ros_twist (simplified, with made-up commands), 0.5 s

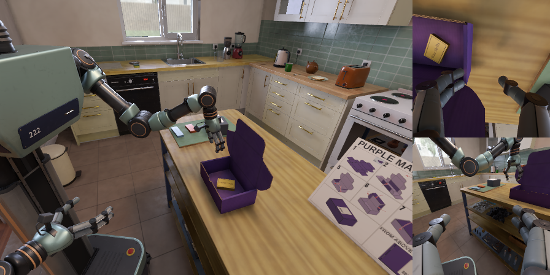R 265 -134 976, 24 96 -14, 97 -24 0, 112, tips 0 -65 145, 12 64 147, -12 64 147. L 612 260 977, 17 7 -98, -52 86 -2, 61, tips 0 40 146, 12 -38 147, -12 -39 147. Base. Camera 638 -494 1473, -8 85 -52, 99 10 3

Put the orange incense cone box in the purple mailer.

right_twist: {linear: {x: 0.000, y: 0.001, z: 0.000}, angular: {x: 0.00, y: 0.00, z: 0.00}}
right_gripper: {position: 0.113}
right_thumb: {thumb_x: 0.000, thumb_y: 0.000, thumb_z: 0.000}
right_index: {index_x: 0.000, index_y: 0.000, index_z: 0.000}
right_middle: {middle_x: 0.000, middle_y: 0.000, middle_z: 0.000}
left_twist: {linear: {x: -0.118, y: 0.225, z: 0.001}, angular: {x: -0.07, y: -0.17, z: 1.08}}
left_gripper: {position: 0.062}
left_thumb: {thumb_x: 0.000, thumb_y: 0.000, thumb_z: 0.000}
left_index: {index_x: 0.000, index_y: 0.000, index_z: 0.000}
left_middle: {middle_x: 0.000, middle_y: 0.000, middle_z: 0.000}
cmd_vel: {linear: {x: 0.000, y: 0.000}, angular: {z: 0.000}}
